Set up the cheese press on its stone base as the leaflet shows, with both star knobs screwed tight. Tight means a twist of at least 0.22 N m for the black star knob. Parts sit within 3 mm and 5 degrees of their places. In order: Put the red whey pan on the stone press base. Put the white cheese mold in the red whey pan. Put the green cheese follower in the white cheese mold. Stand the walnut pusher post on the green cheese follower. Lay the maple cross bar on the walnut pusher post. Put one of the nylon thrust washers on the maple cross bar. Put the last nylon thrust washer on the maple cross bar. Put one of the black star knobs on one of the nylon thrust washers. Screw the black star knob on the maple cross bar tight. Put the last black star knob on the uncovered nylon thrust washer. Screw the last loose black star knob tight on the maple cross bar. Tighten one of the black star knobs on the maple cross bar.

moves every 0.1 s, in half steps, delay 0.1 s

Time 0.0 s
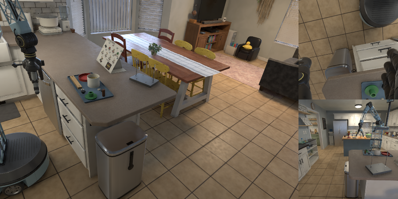C532 R337662529499600501457499590152t500408676i530590678m500590678r470590678e289489549

hold
R498498516
R495494539500498500500
R491488571500496500500
R489484598500494500500
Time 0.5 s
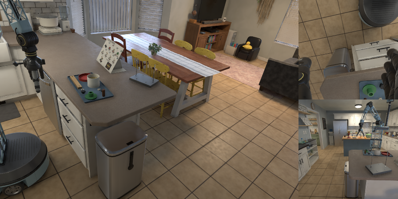C532 R336661534499600501456499590152t500408676i530590678m500590678r470590678e289488551

R487482614499492498500
R485480621499490498500
R483480622500492500500
R483480622501494502500
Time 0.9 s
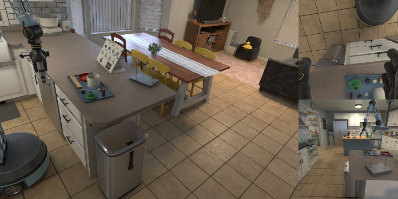C532 R333658556501600500451500587152t500408676i530590678m500590678r470590678e288482566

R485482621e489478583
R485482621e487480583
R486480623
R483480622
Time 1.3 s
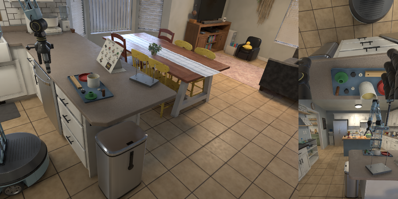C532 R330653586500600500449500586152t500408676i530590678m500590678r470590678e286477585

R484482619
R485482621
R485482621
R485480621
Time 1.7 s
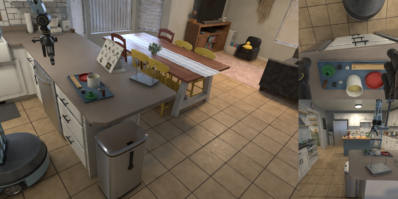C532 R326649612500600499449501586152t500408676i530590678m500590678r470590678e281474601

R483480622
R483480622e473496561
R484484619e475498560
R486486616e479502554
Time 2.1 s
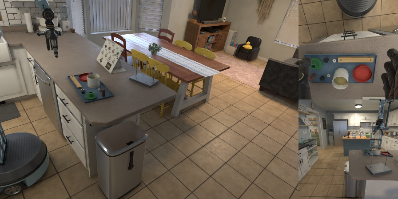C532 R323645638500600499449501586152t500408676i530590678m500590678r470590678e275473616

R488496596e491506545
R491512567e505512537
R496516536e510512524
R499508513e507506506
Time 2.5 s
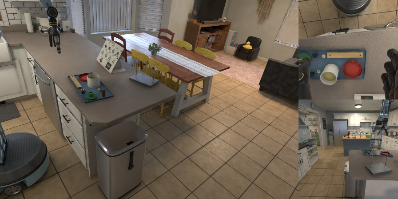C532 R320645657500600499449501586152t500408676i530590678m500590678r470590678e272474627

R501500502e503500497
R499500498502500499500e501498497
Re501498497
hold
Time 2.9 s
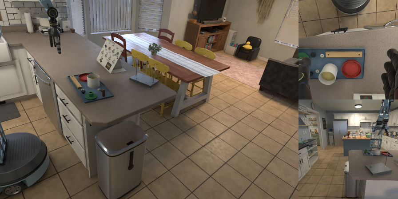C532 R320646658500600500449500586152t500408676i530590678m500590678r470590678e273475628

hold
hold
B500500498
B500500493
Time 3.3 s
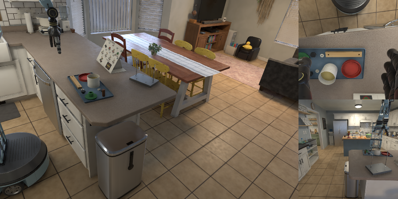C532 R320646658500600500449500586152t500408676i530590678m500590678r470590678e273475628

B500500487
B500500480
B500500474
R501500497 B500500468
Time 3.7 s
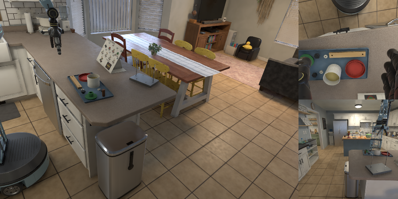C532 R323646653500600500452500588152t500408676i530590678m500590678r470590678e275475625

B500500462
R501500497 B500500456
B500500450
B500500445
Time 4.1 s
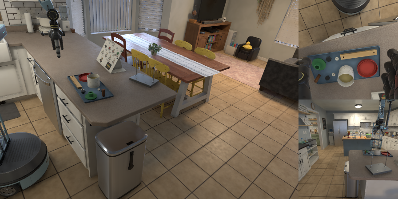C532 R331646637500600500464500593152t500408676i530590678m500590678r470590678e279475617

B500500441
B500500437
B500500432
B500500429
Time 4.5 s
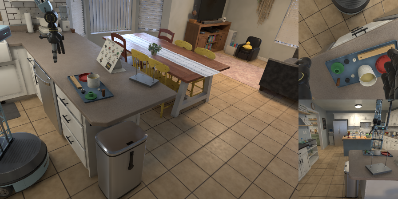C532 R338646612500600500482500598152t500408676i530590678m500590678r470590678e283475603

R501500497 B500500427
B500500424
B500500422
B500500421
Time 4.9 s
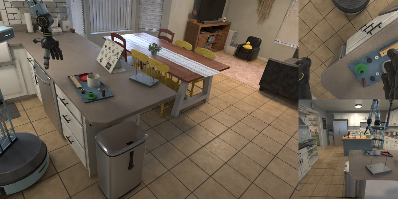C532 R340646581500600500504500600152t500408676i530590678m500590678r470590678e284475584

R497498499 B500500421
B500500420
B500500420
R500500500 B500500422
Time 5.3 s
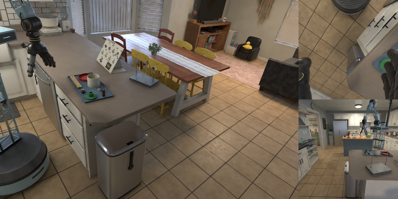C532 R334646548500600500528500596152t500408676i530590678m500590678r470590678e281475565

B500500423
B500500425
B500500428
B500500431
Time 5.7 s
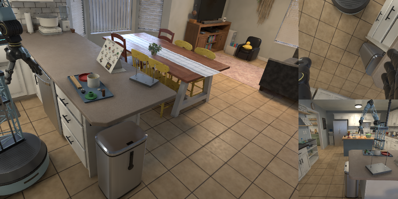C532 R322646518500600500550500587152t500408676i530590678m500590678r470590678e274475547

B500500434
B500500438
B500500443
B500500447
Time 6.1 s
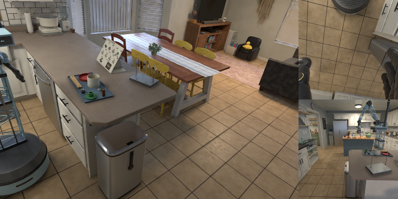C532 R306646496500600500566500575152t500408676i530590678m500590678r470590678e264475533

R501500502 B500500452
B500500458
B500500464
B500500470
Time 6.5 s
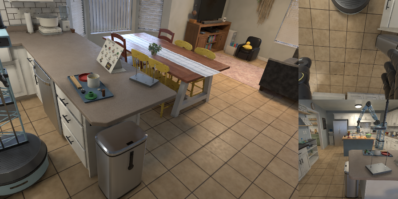C532 R292646483500600500575500566152t500408676i530590678m500590678r470590678e256475525

B500500477
B500500483
R503500501 B500500489
hold
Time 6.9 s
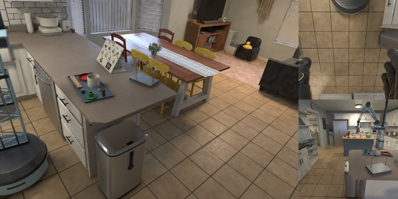C532 R285646477500600500580500560152t500408676i530590678m500590678r470590678e251475521

B502500500
B506500503
B511500505
B516500506
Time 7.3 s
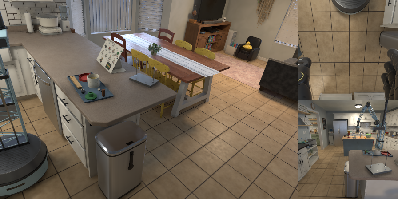C532 R286646476500600500580500561152t500408676i530590678m500590678r470590678e251475520

B520500507
B524500508
B528500510
B533500511
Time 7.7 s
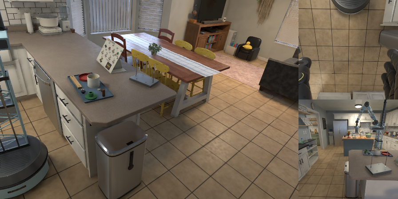C532 R293646471500600500579500562152t500408676i530590678m500590678r470590678e257475514

B537500512
B541501514
R500500500 B544501516
B548501514
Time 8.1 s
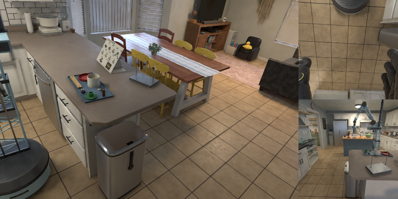C532 R308646460500600500576500565152t500408676i530590678m500590678r470590678e269475502

B552501515
B555501517
B557501518
B560501520
